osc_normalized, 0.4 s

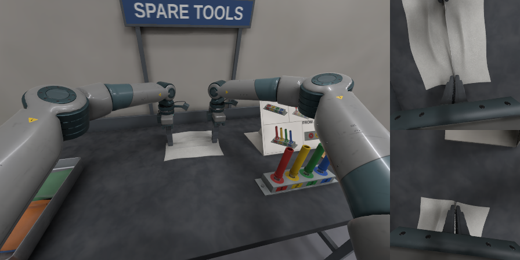R 720 -238 14, 0 0 -100, -100 7 0, 4. L 737 -15 15, 0 0 -100, -100 7 0, 4. Base. Head -11 32. Camera 143 -19 449, 83 -17 -53, -20 -98 0

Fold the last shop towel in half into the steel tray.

[0.002, 0.000, 0.046, 0.000, 0.000, 0.000, 0.91, -0.001, 0.000, 0.046, 0.000, 0.000, 0.000, 0.91, 0.000, 0.000, 0.000, 0.000, 0.000]
